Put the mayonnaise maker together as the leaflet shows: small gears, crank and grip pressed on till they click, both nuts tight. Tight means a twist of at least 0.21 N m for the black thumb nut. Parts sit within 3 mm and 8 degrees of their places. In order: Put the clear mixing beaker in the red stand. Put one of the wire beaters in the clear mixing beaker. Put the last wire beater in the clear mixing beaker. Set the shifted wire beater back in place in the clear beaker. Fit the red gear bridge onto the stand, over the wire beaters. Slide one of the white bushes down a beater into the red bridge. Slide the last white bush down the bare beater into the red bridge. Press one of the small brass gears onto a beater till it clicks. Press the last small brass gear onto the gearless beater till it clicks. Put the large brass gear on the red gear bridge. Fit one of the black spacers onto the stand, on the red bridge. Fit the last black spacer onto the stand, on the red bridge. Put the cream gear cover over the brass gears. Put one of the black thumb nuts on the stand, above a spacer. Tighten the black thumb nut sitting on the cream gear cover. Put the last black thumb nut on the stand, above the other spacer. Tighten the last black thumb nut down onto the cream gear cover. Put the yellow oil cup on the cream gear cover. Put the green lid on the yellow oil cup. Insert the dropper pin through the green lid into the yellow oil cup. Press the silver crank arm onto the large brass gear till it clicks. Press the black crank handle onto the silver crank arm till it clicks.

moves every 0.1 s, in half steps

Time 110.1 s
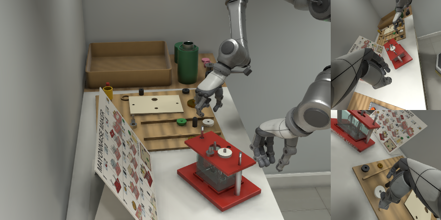C528 R536711630498600499421498438030t514518622i516583623m507547580r489543571e571611718 L563665491500600499560500420014t516465634i525434635m506434635r489434631e659638460

R501532521
R501516507
hold
hold
hold
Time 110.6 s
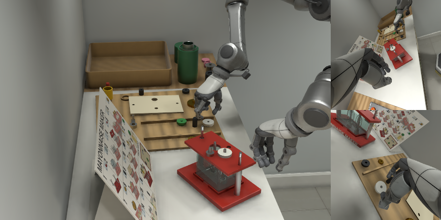C528 R536716633498600499421498438030t514518622i516583623m507547580r489543571e572613719 L563665491500600499560499420014t516465634i525434635m506434635r489434631e659638460

hold
hold
R504496497
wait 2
R504514500500498500500
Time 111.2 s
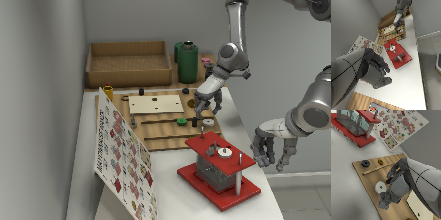C528 R536716633498600499421498438030t514518622i516583623m507547580r489543571e572613719 L563665491500600499560499420014t516465634i525434635m506434635r489434631e659638460

R504530500
R504534500e492532494
R504528500e494526495
R503516499e494516495
